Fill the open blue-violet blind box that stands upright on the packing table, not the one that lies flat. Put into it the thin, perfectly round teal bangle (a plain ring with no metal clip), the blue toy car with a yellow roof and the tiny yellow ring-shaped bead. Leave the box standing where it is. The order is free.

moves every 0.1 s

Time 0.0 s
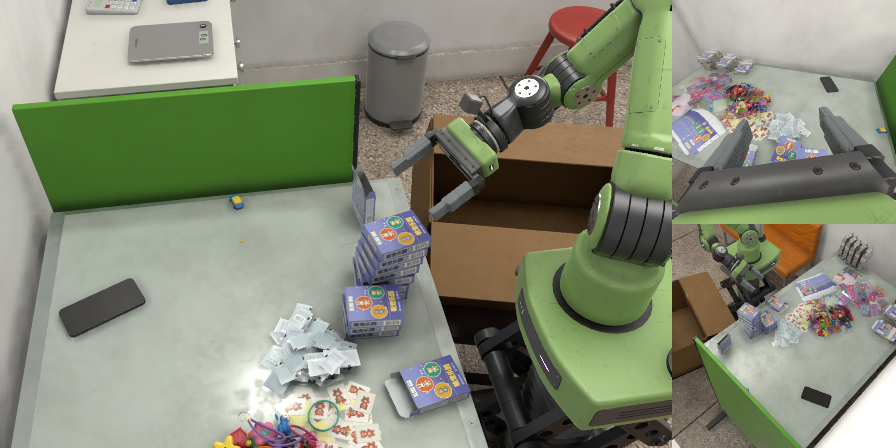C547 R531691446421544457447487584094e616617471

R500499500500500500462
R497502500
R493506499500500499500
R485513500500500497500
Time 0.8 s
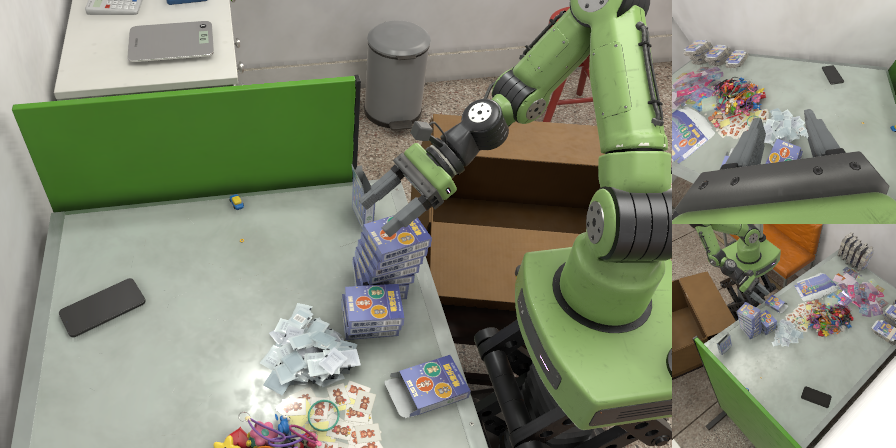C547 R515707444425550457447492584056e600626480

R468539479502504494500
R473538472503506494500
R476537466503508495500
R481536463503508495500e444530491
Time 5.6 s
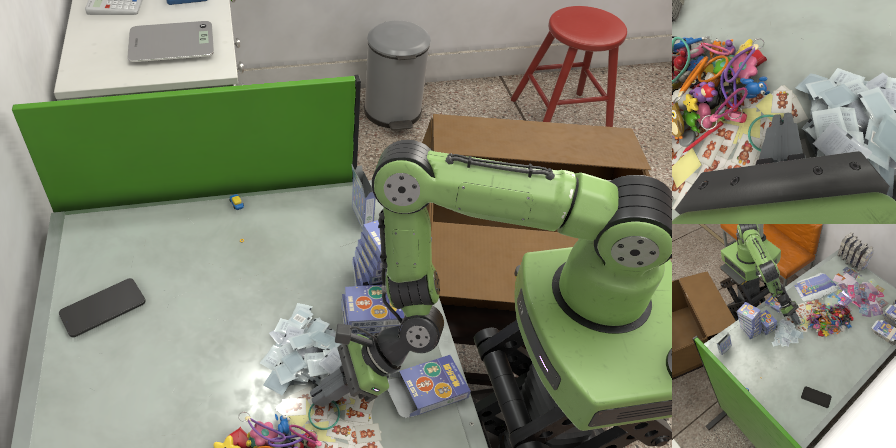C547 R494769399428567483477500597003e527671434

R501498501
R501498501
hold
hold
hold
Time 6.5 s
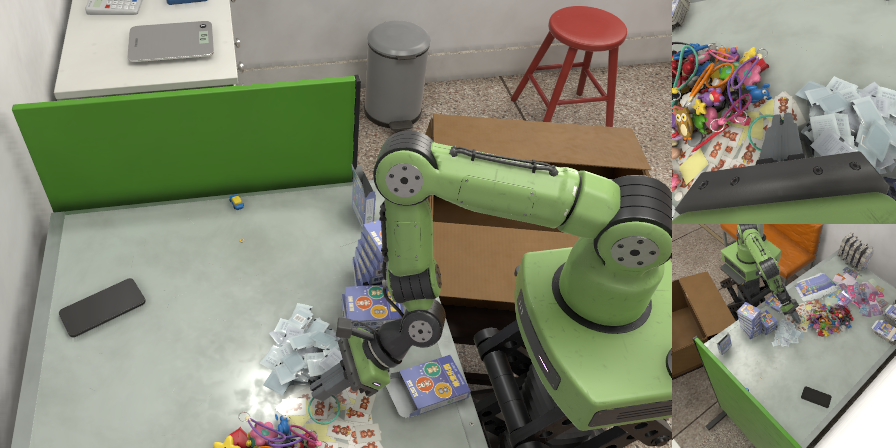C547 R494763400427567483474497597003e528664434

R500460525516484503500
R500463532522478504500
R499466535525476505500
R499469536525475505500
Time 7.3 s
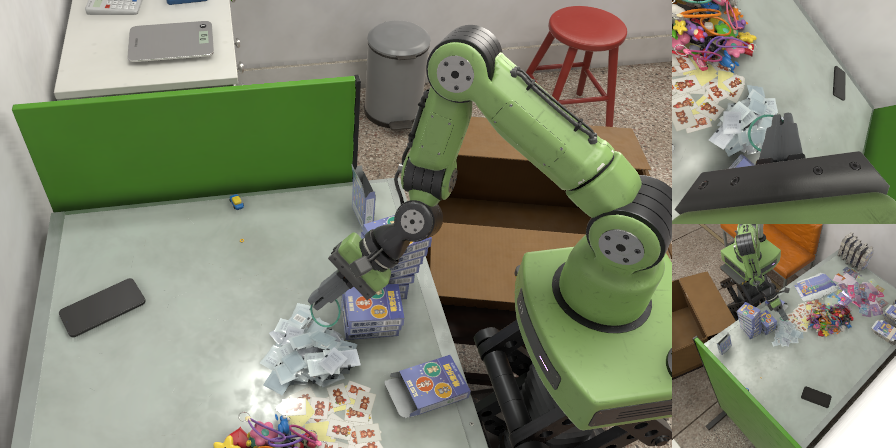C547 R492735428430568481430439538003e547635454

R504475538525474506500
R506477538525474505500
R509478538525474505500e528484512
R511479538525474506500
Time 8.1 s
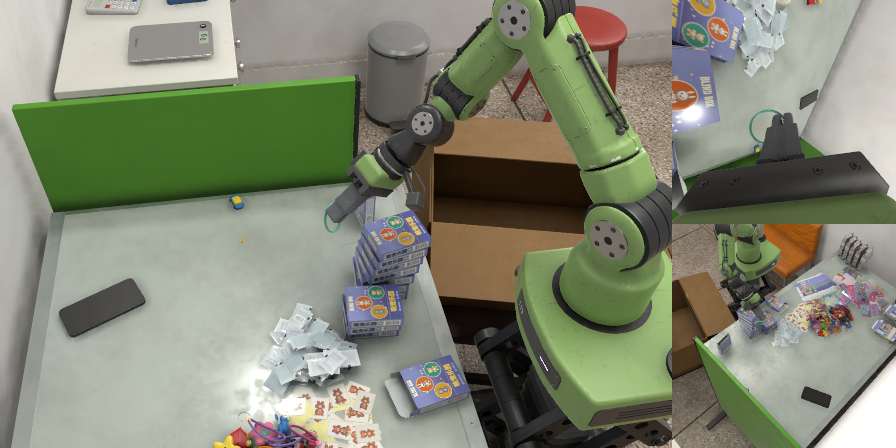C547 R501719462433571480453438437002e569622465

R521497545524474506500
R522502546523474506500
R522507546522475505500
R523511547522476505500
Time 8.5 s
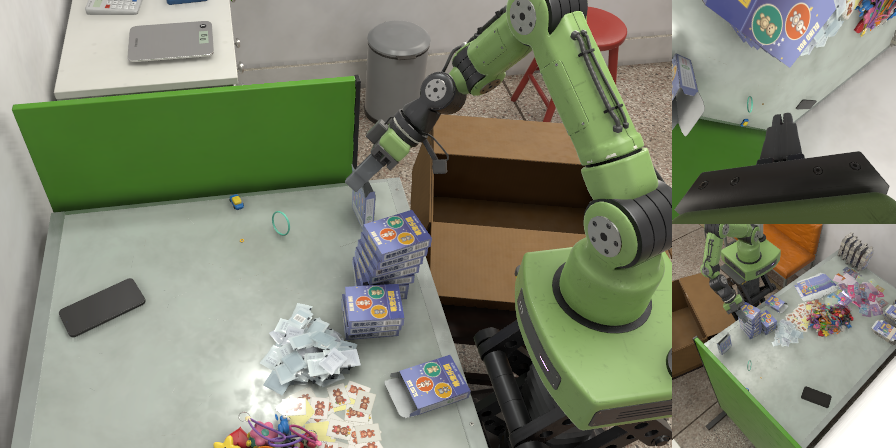C547 R509720482435573478489462408002e575626473

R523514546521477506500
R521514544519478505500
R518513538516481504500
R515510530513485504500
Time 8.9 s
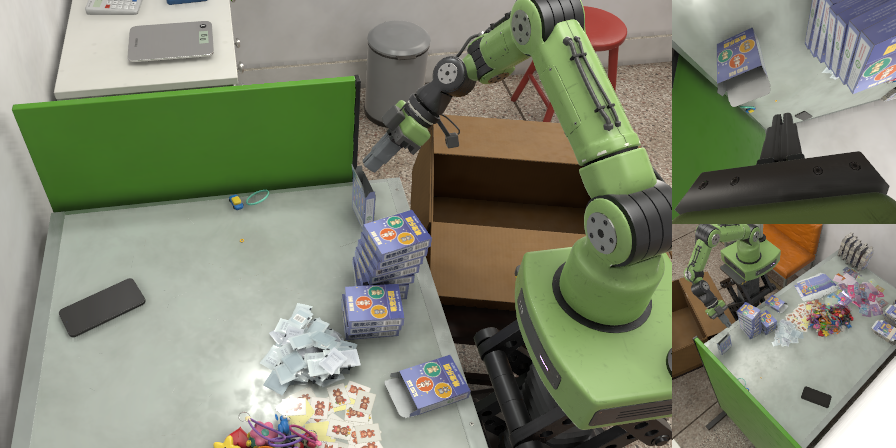C547 R518726501436574478522490403002e580637482

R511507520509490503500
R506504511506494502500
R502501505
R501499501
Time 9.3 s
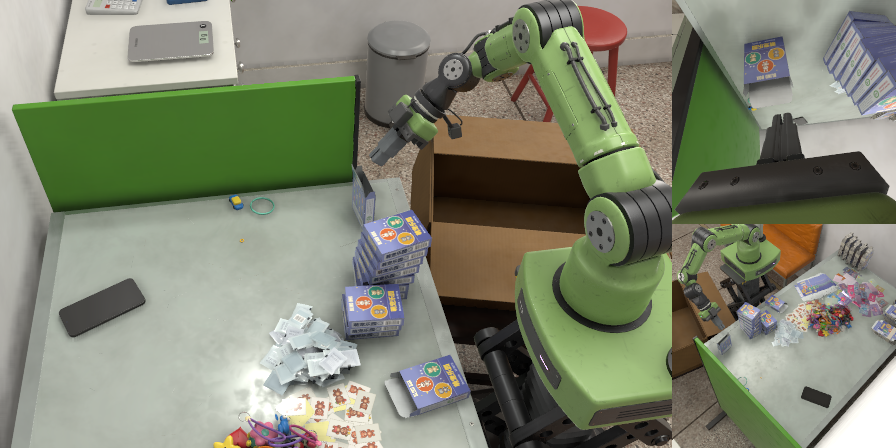C547 R521728507436574478533500405002e582642485

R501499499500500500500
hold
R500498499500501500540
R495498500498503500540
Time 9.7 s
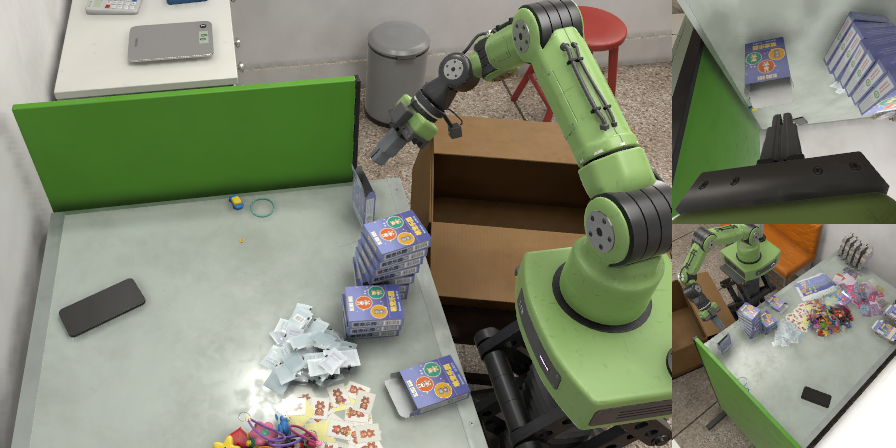C547 R521728507436574478533500405002e582642485

R489497501496506499540
R479497502492512499540
R472497503488518498538
R470498502483523497500
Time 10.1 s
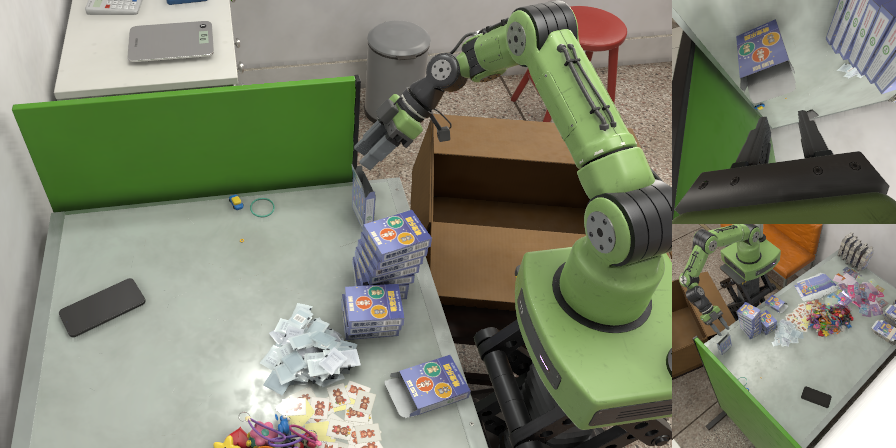C547 R514728508435573480520490402040e579644485

R472498501479527497500
R476499500478528497500
R479500500478528496500
R481500499477528496500
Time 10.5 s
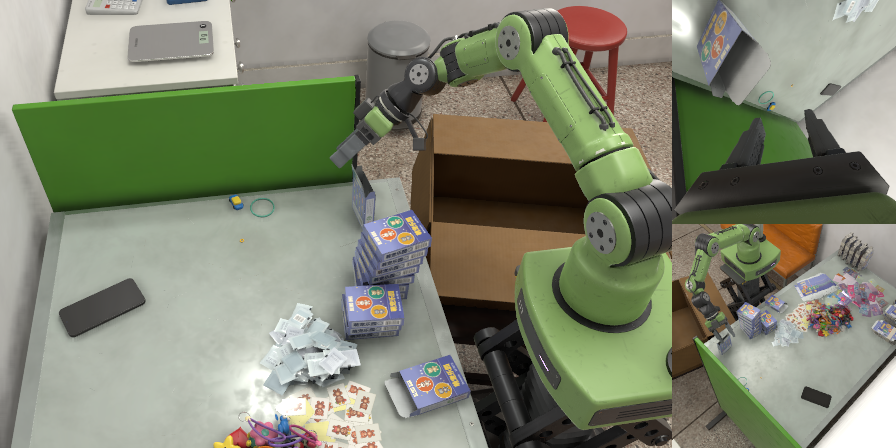C547 R501728509432571484475457413056e576646485

R482500498476528497500
R483501498476528497500
R484501498476528497500
R485500498477527498500
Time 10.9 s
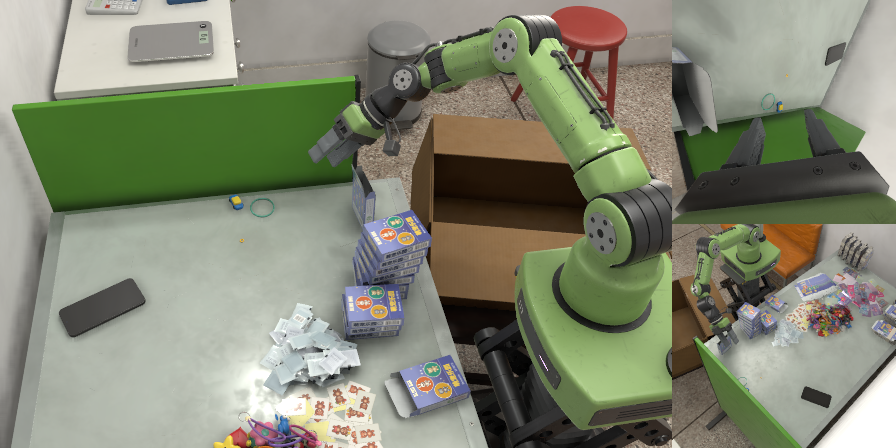C547 R493729508430570488443435450056e575649485

R486501498476527498500
R487501497476527498500
R487501497476527498500
R487501497476527499500
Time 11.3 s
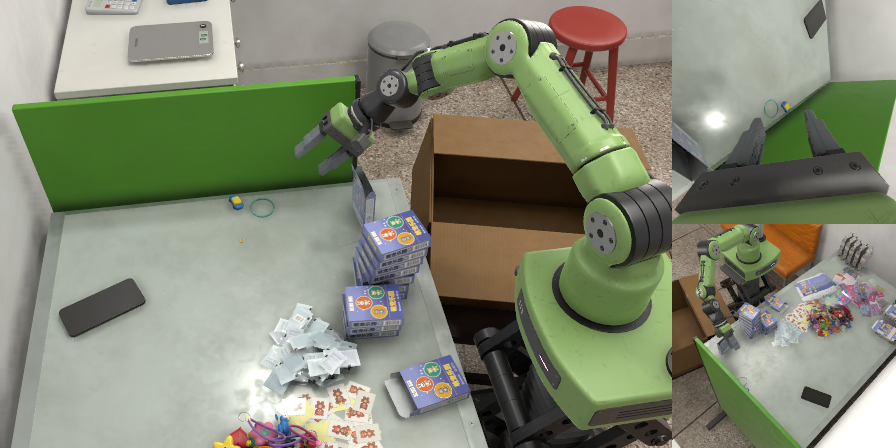C547 R487730507428569491430428502056e573651486

R487502498476528499500
R488502499476528499500
R487501499476528500500
R487502499477528501500
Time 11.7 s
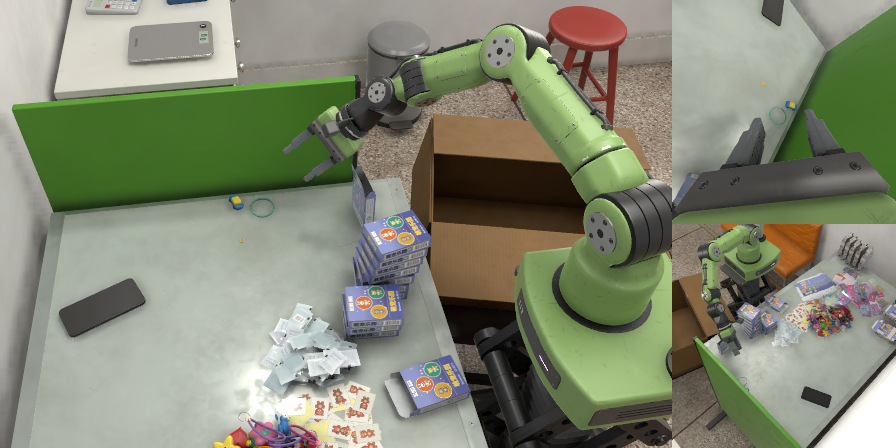C547 R481732507427568497441440554056e572654486

R487503499477528501500
R487503500478528502500
R487503501478529503500
R487503502479530504500
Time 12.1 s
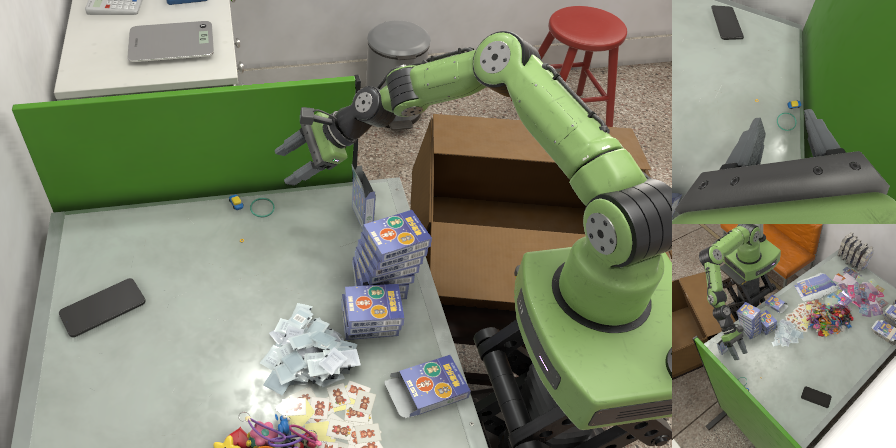C547 R475733507426567503468461586056e569658486

R487505503480530504500
R487506504482530505500
R488506506485530505500
R491506507490527505500
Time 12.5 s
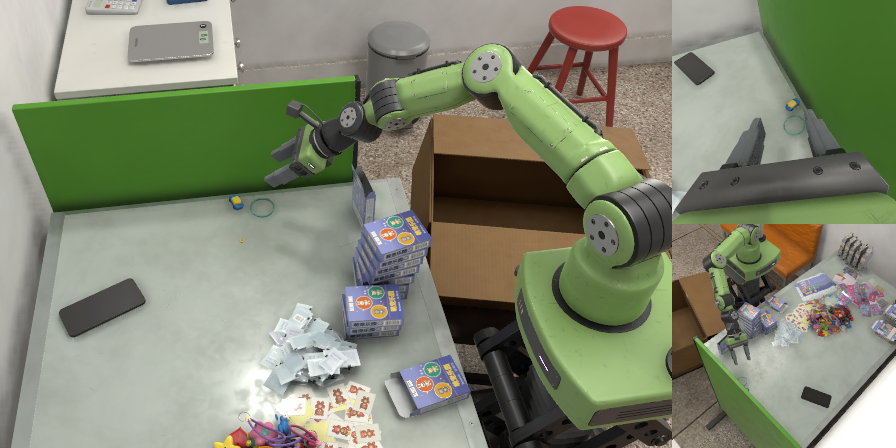C547 R469737509427566519518491598056e565664485

R493505507494523504500
R496504505496516503500
R497501502498509502500
R500500501499504501500
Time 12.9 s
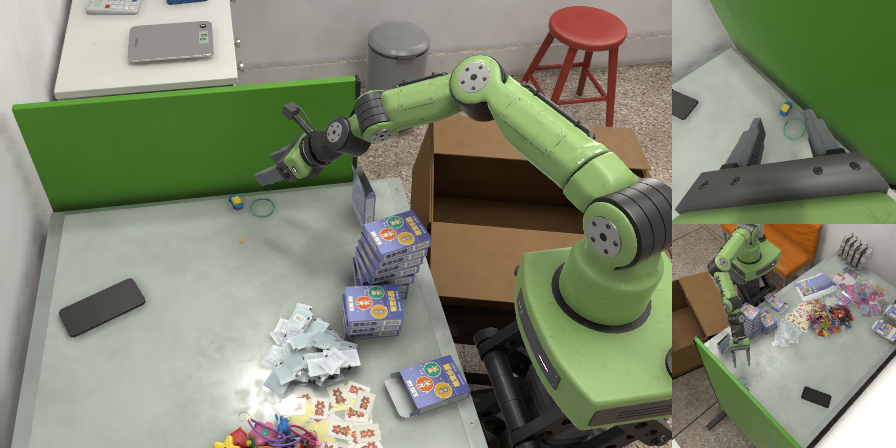C547 R466739512431564533542499591056e560667482

hold
hold
hold
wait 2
R500498498
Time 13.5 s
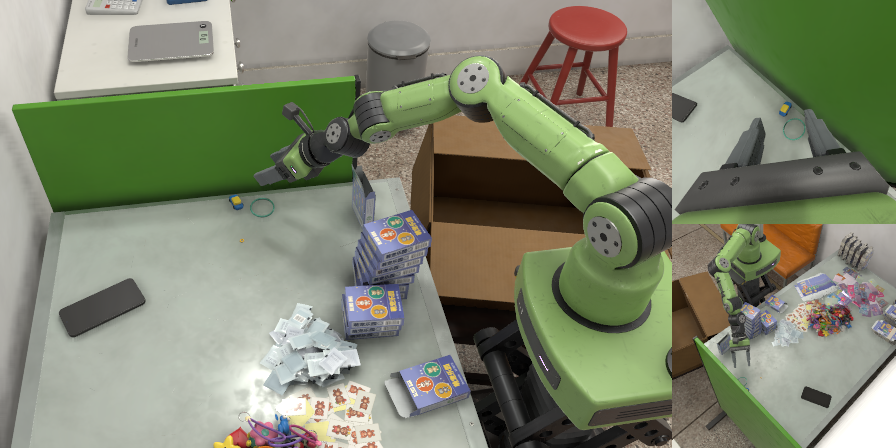C547 R466739512431564533543500590056e560667482

hold
hold
hold
R501500499
R501506499e501510501
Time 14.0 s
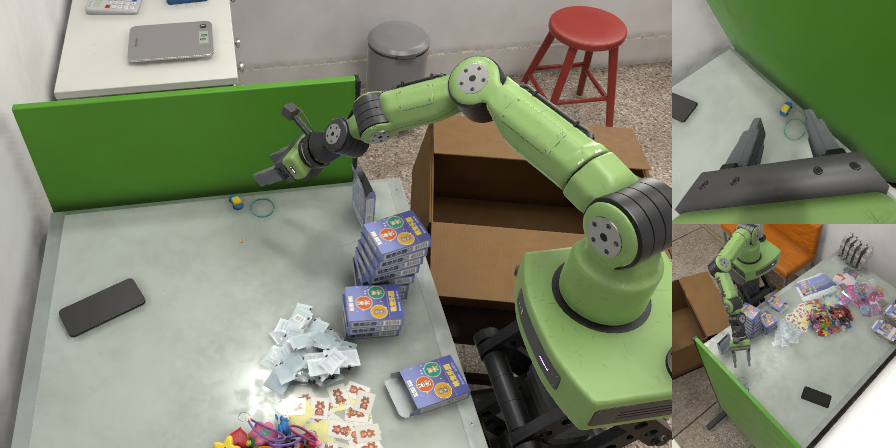C547 R466739512431564533543500590056e560667482

R501515499e501519501
R502523500e500524500
R501524500e499525500
R501518499e499520500
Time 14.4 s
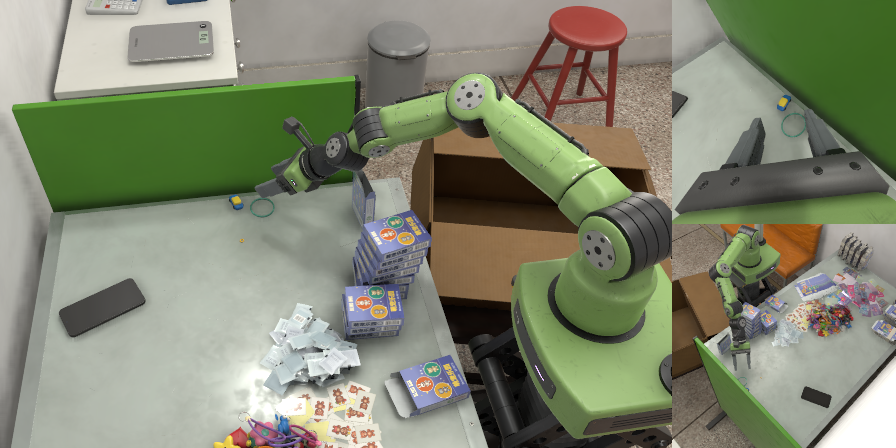C547 R466749512431564533543500590056e560677482

R501516499e500518500
R501517499e499520500
R501512500e500516500
Re501507500
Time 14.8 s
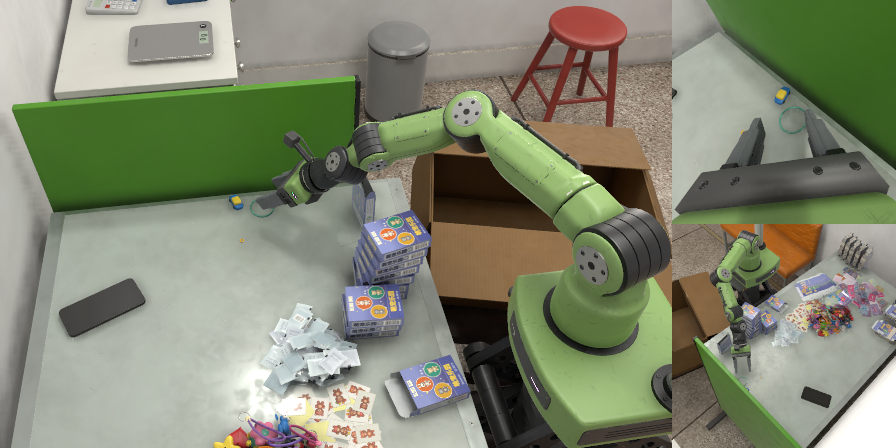C547 R466756512431564533543500590056e560684482

hold
R500496499
hold
R501500499
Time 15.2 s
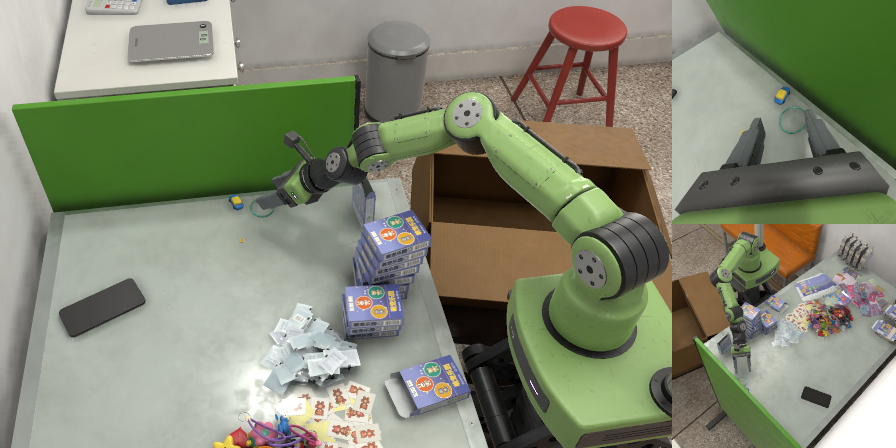C547 R466756512431564533543500590056e560685482

R501500499500500500462
R498503499
R494507500
R489513500
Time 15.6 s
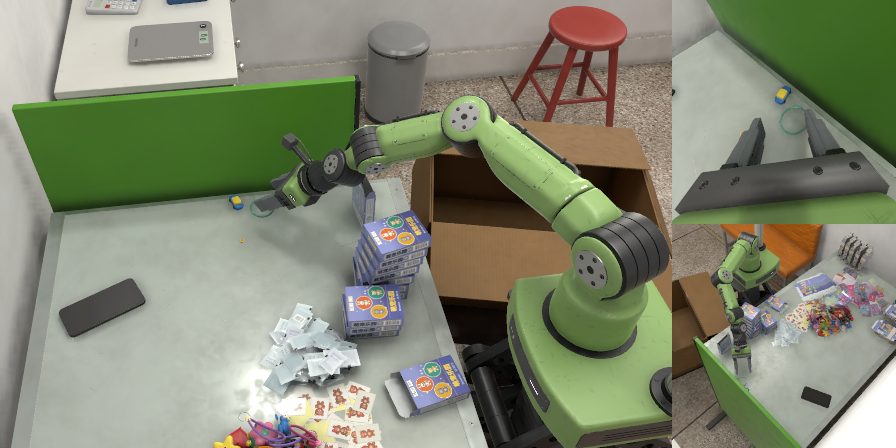C547 R464758512431564533543500590056e559687481

R486518500
R486518500
R489517500
R493514499
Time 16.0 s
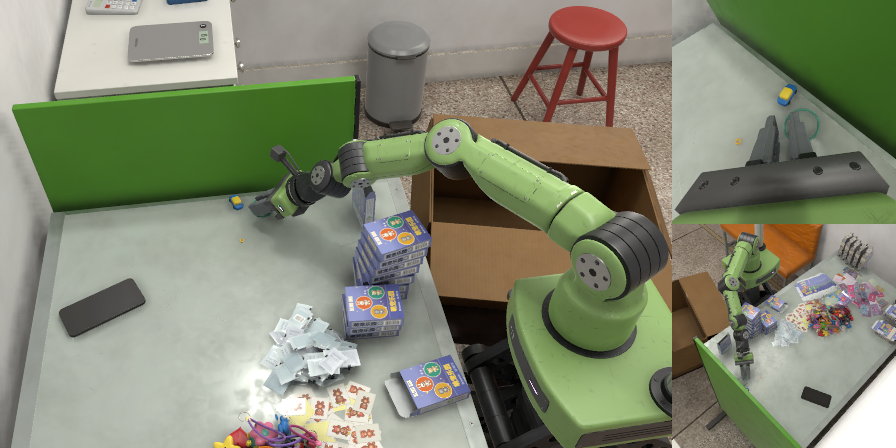C547 R459765512431565533543500590018e552696476

R495511499
R498507500
R499504500
hold
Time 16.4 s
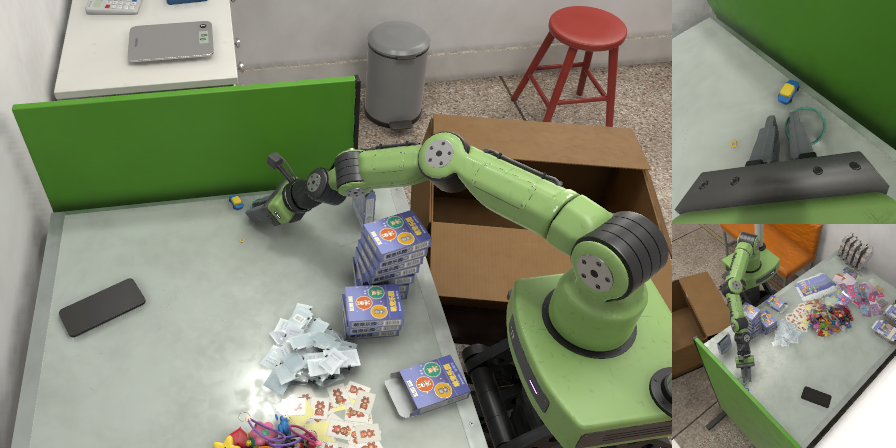C547 R457770512431564533543500590018e550700474

hold
R500501500500500500482
hold
hold
hold
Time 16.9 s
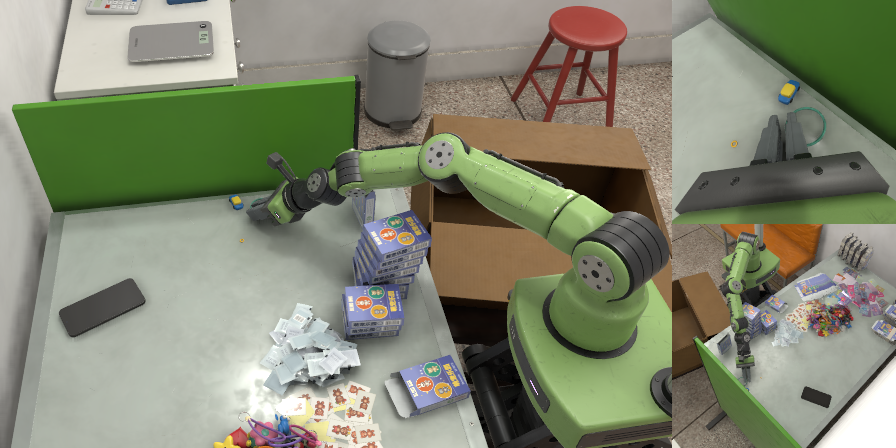C547 R457770511431564533543500590005e550700474

hold
hold
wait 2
R501495500
R502487500501500499500
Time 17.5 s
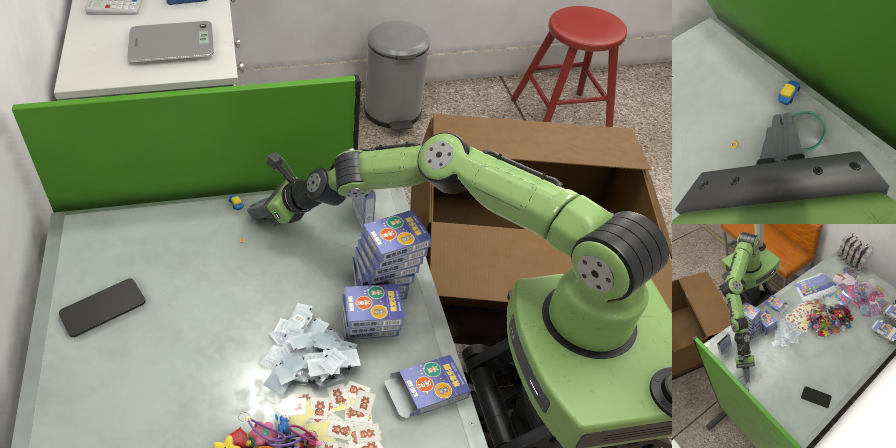C547 R457770512431564533543500590002e550700474

R504473498504495498500
R508465494508488495500
R514466491513480492500
R517473488518474491500
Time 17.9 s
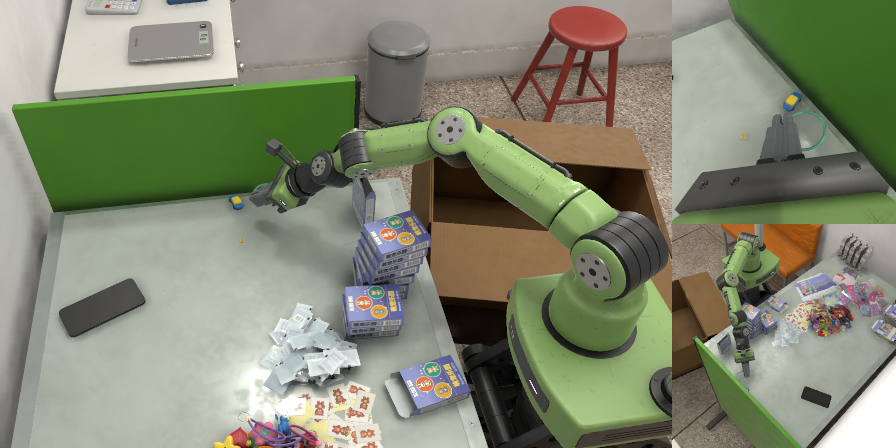C547 R460758510430565529527486595002e555686478

R519479488520471491500
R519483488521470491500
R520484490521470491500
R521484493521470491500
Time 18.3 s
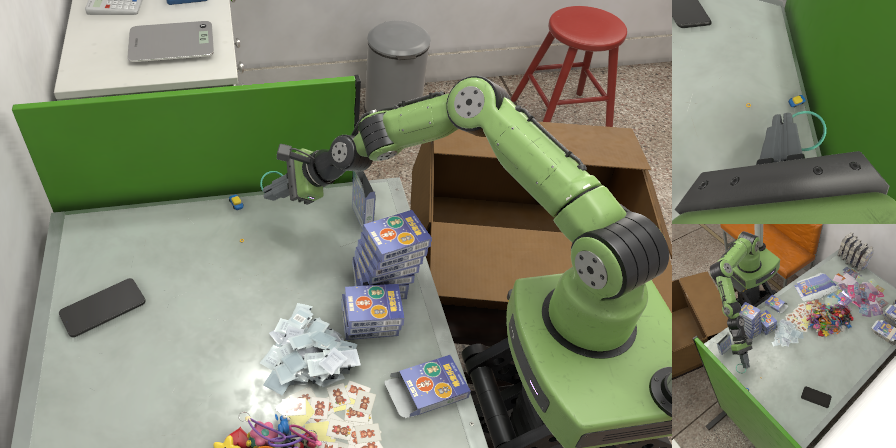C547 R468750505428567519482456588002e561673480

R522484496522470492500
R523484499522471493500
R524483501522472494500
R526482505523471495500
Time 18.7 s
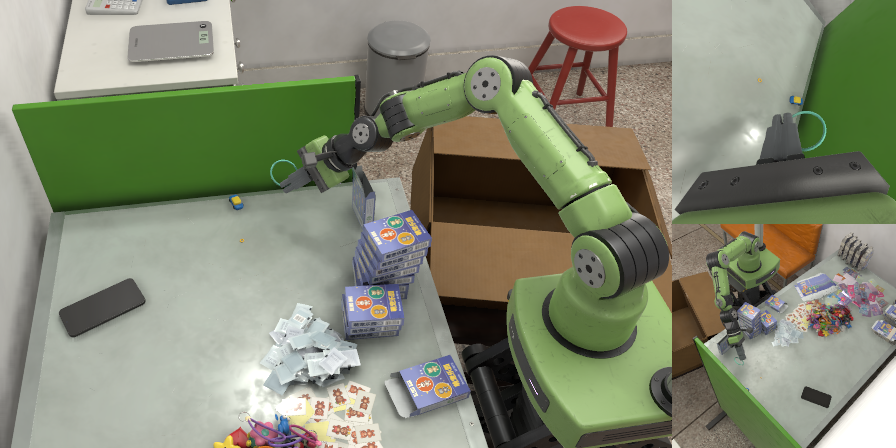C547 R477743505429569511445435553002e567663480

R526482508523471495500
R527481510523472495500
R527482511522472495500
R527483512522471496500
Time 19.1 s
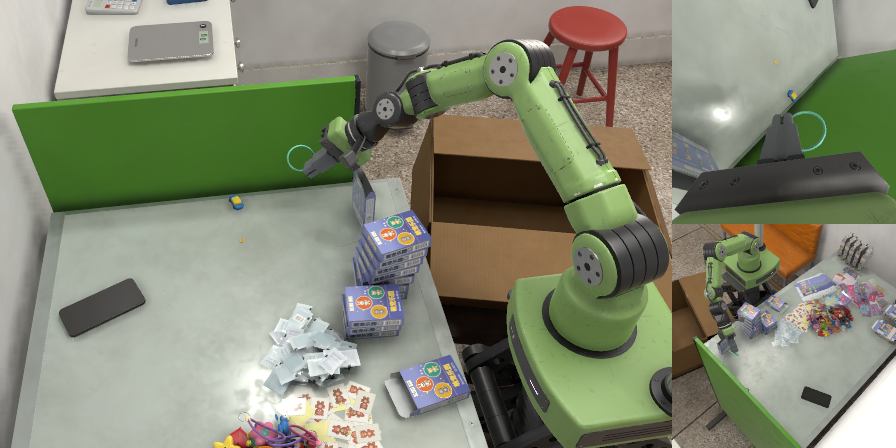C547 R487737509430571506429430508002e574655480

R525485511523471496500
R525487509523471497500
R524488507522470498500
R523490506521470498500
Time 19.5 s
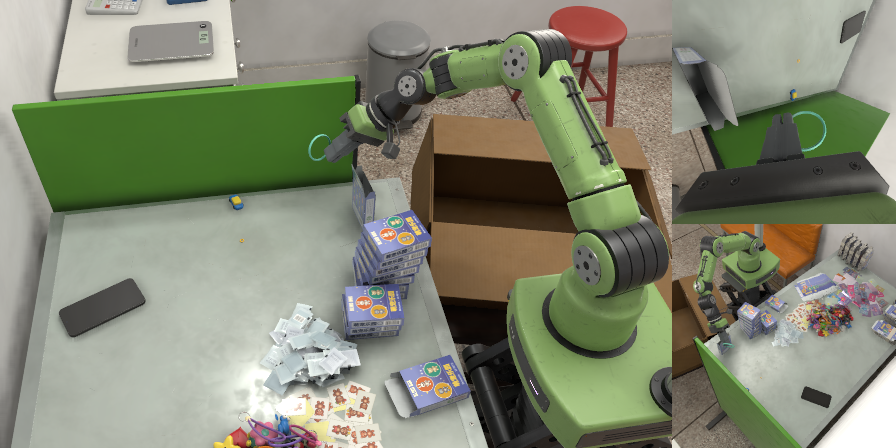C547 R499731514432573499437441449002e579651480

R522492505521470499500
R521494503521469500500
R520495501521469500500
R519497500521469500500
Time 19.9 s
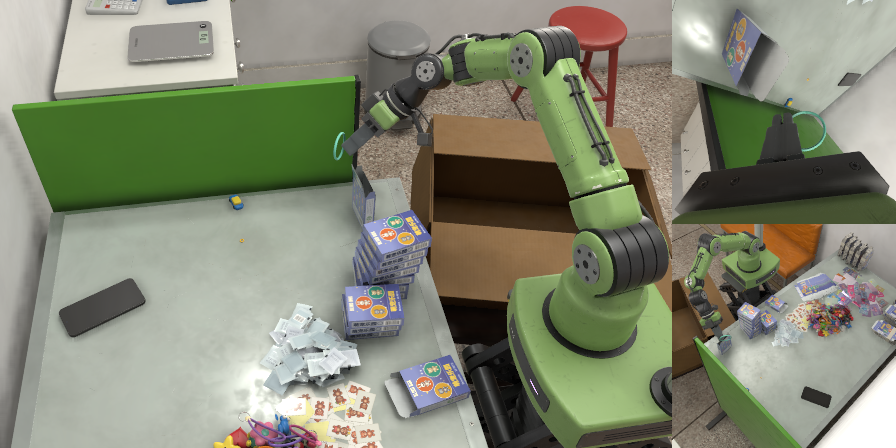C547 R508728516434575492470464412002e582651481

R518497500520469501500
R518499500519470502500
R515499500516475502500
R512499499513480502500
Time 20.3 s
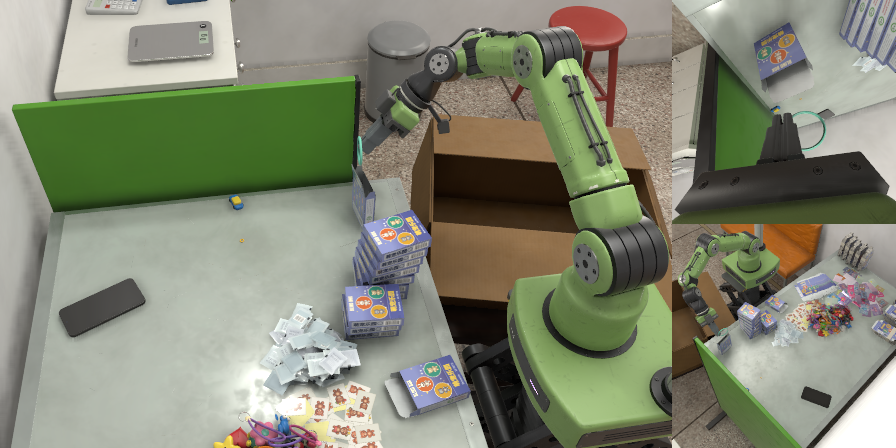C547 R515728516437576486507488401002e583652482

R508498498508486501500
R505499499505491501500
R502499499
hold
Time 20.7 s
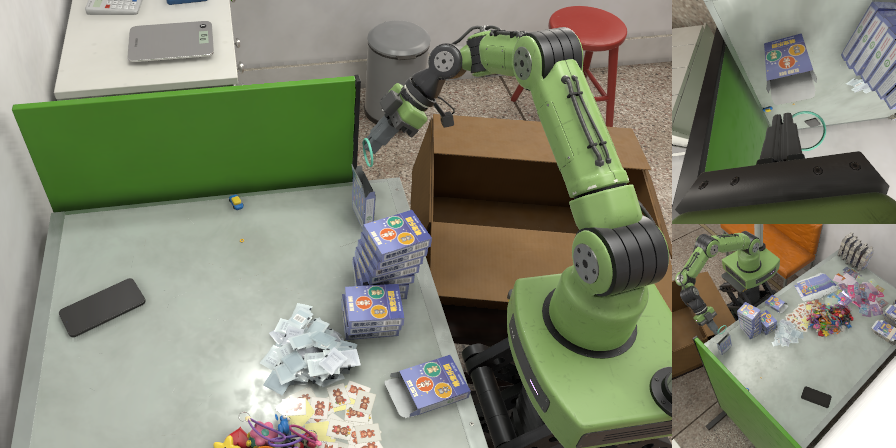C547 R517728516438577483526500403002e584653483

R501498499
hold
R501499499
R500503498
R500509498500499500500
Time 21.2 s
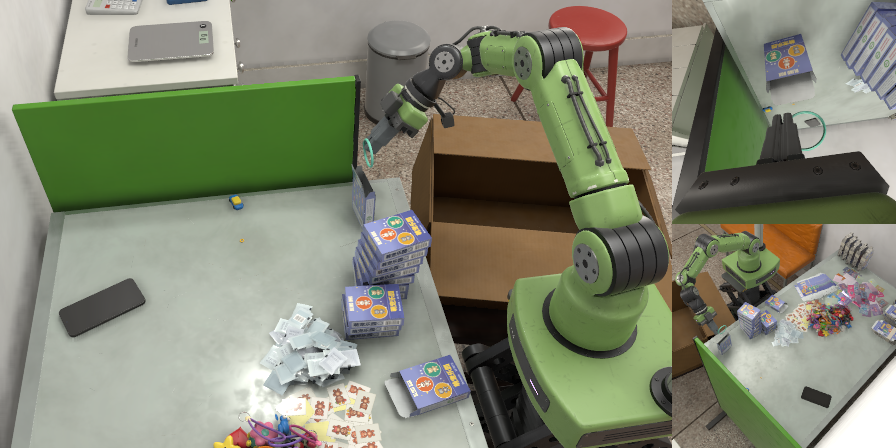C547 R517729516438577483526500403002e584653483

R499517497
R499523497501499500500
R500525497
R501522499
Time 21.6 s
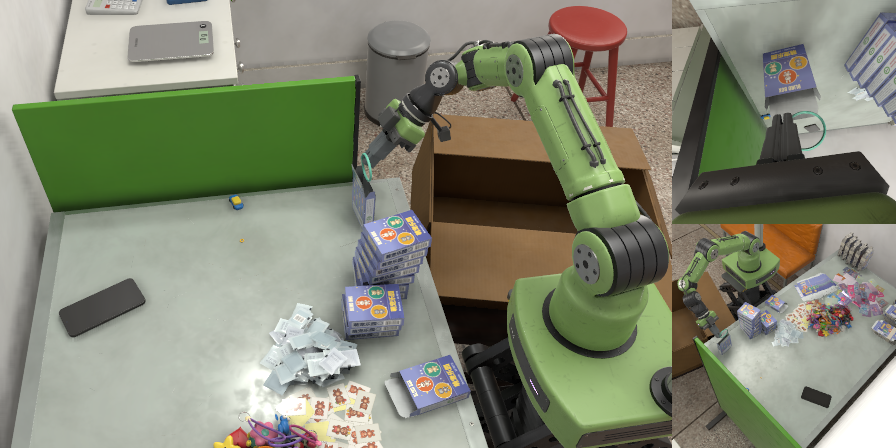C547 R517738515439577483527500404002e582658485

R501518499
R501513499
R501509499
R500504499500500500510
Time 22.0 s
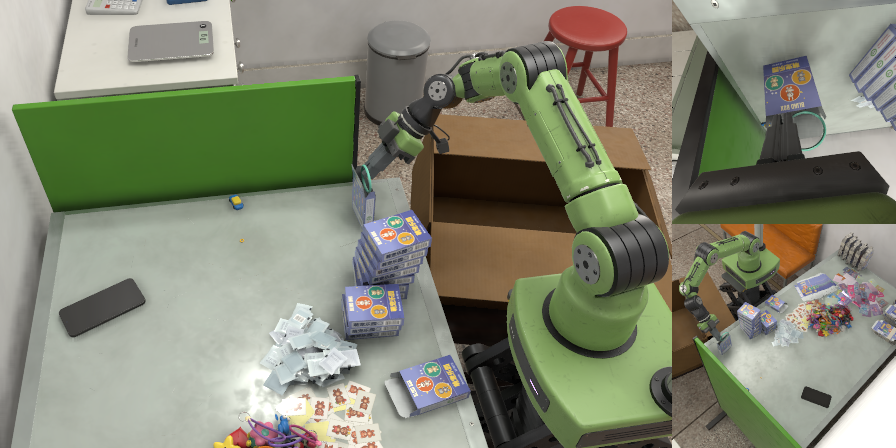C547 R517744515439577483527500404002e581662486

R500501499
hold
hold
hold
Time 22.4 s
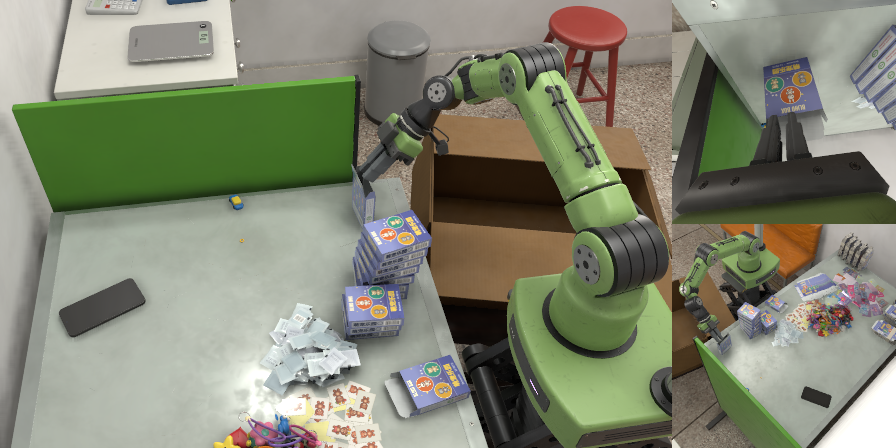C547 R517745515439577483527500404012e580662486

hold
hold
hold
hold
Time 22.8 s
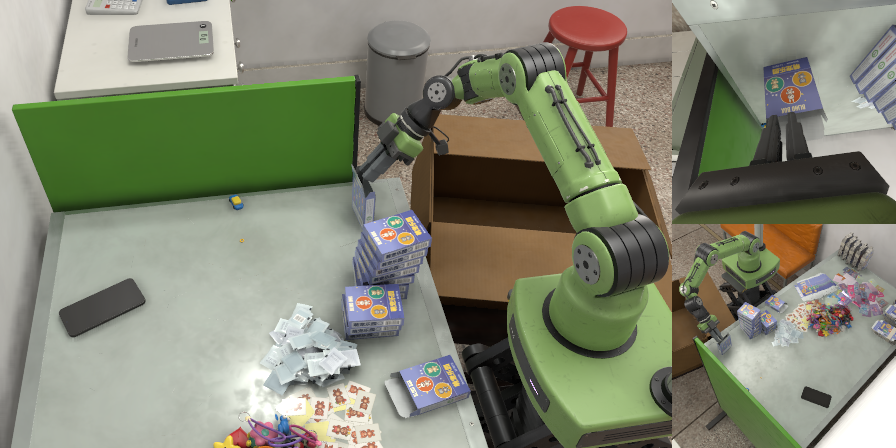C547 R517745515439577483527500404012e580662486

hold
R503493500
R504486500501499501500
R501476495505495502500
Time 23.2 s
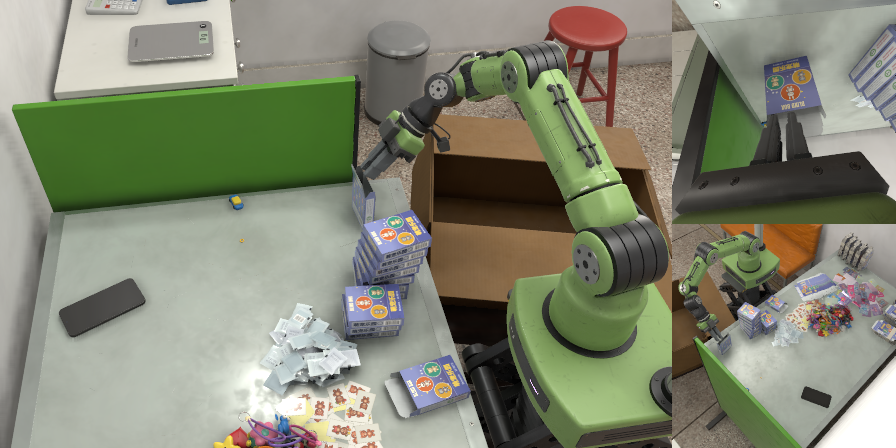C547 R518743515438577483528500404012e581661486

R495468489511491504500
R484469481517486506500
R475475475522483507540e486471476
R469482474525481507540
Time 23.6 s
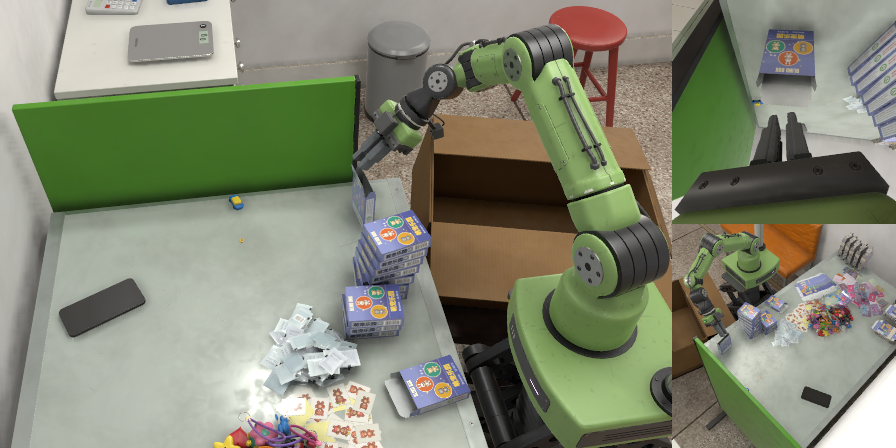C547 R511731508435575488544525414012e578648477

R468488476526481506540
R468494480528482505540
R469500484529483504533
R470505488531483502500
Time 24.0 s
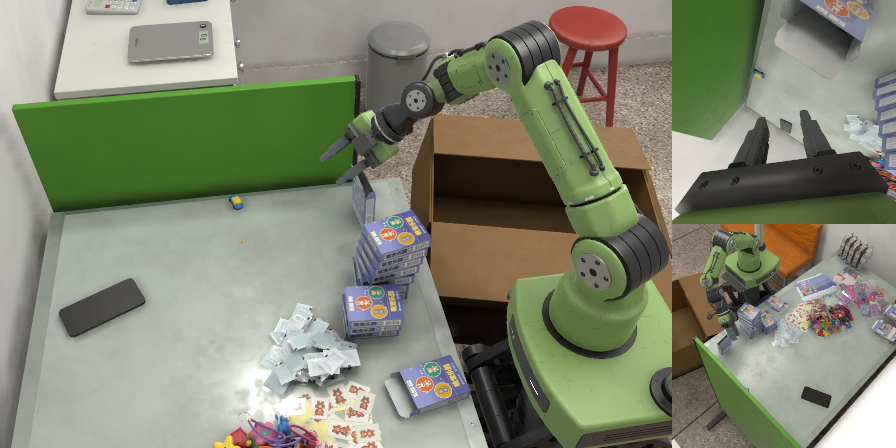C547 R497729499430572500560559446052e568643467

R471510492531484501500
R471515496531486499500
R472518498532487497500
R472520498532486495500
